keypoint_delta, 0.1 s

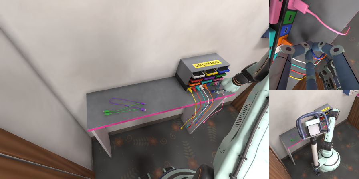R 562 637 518, -8 95 29, 24 30 -92, 1, tips 0 -10 147, 3 -1 143, -10 -8 140. Base. Head -15 50. Camera 1524, 0 77 64, 100 0 0

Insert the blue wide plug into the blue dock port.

R500501500498498505501501495t500523484i495494496m507495495 B500500500
